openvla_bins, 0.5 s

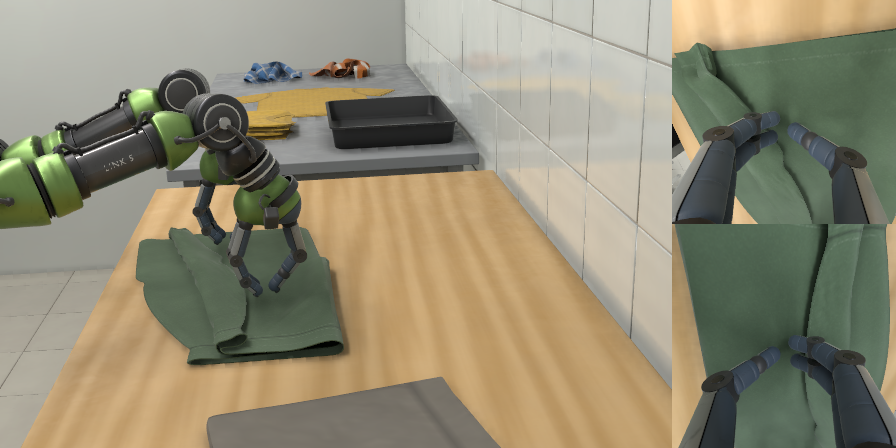R -97 80 1258, -4 96 28, -97 3 -23, 9, tips 0 -13 144, 12 14 146, -12 14 145. L -174 16 1468, -5 95 32, 99 9 -9, 9, tips 0 13 144, 12 -13 145, -12 -14 145. Base. Camera 500, -5 -95 -31

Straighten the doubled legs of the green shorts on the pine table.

128 130 129 128 128 128 26 128 118 132 128 135 131 128 134 131 128 131 128 128 128 128 25 128 137 132 128 122 131 128 122 131 128 128 128
